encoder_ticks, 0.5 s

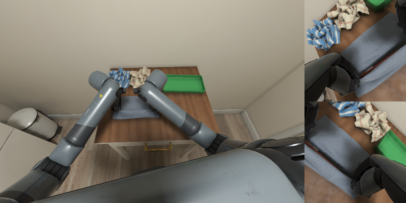R joints 13 16 -34 111 16 -106 51, 449 -93 850, -49 8 -87, 86 -14 -49, 0, tips 18 44 120, 25 59 123, 6 57 123, -13 56 121. L joints 22 19 -35 102 26 -101 32, 489 96 849, -49 11 -87, -85 19 50, 0, tips 17 -44 121, 25 -58 124, 6 -56 123, -13 -53 121. Torso joints 696. Base. Head -13 56. Camera 119 -16 1438, 54 -12 -83, -22 -98 0
2198,2230,1663,3306,2227,837,2629,0,18,44,120,25,59,123,6,57,123,-13,56,121,2301,2269,1653,3211,2341,899,2411,0,17,-44,121,25,-58,124,6,-56,123,-13,-53,121,696,0,0,2048,1902,2690

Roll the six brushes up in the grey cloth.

2151,2269,1604,3360,2100,939,2666,0,19,50,118,25,52,121,6,56,123,-13,55,121,2230,2303,1635,3291,2249,1022,2422,0,19,-56,116,24,-50,121,6,-54,122,-13,-53,121,696,0,0,2048,1902,2690
